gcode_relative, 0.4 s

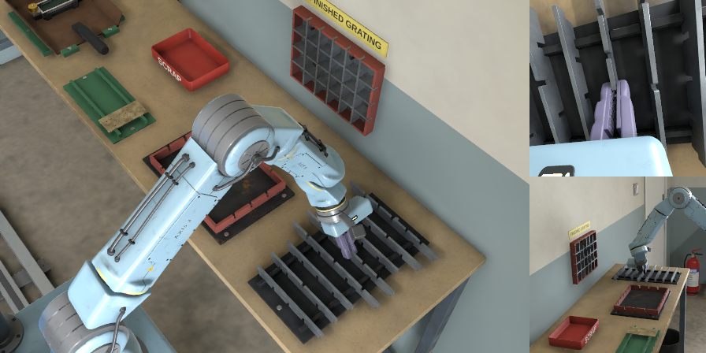R 570 -110 25, -1 -55 -83, -100 1 0, 5. Base. Camera -5 -535 1145, 40 48 -78, 77 -64 0

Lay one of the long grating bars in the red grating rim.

G91 G1 X-0.6 Y3.1 Z31.4 A0.0 B0.0 C0.0 S0.0
